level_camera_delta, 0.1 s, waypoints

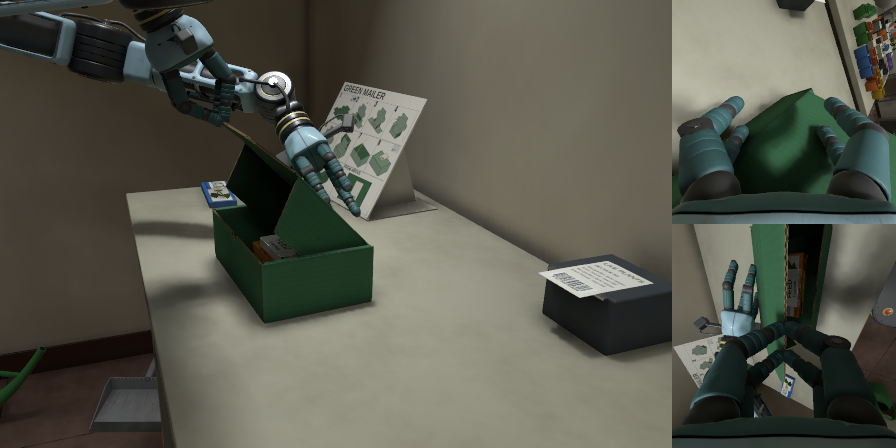R -165 136 848, 41 89 20, -80 45 -39, 0, tips 19 -4 130, 19 6 130, -19 5 130, -19 -6 130. L 7 276 884, 48 63 -62, -16 -63 -76, 83, tips 19 49 131, 19 -50 131, -19 -50 131, -19 49 132. Base. Camera 391, 0 33 94, 100 -1 0

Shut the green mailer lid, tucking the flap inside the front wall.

R495519497499501501500t500503499i500494497m500490496r500507497 L501501500500500500501t500500500i500499500m500501499r500501500 B500500500
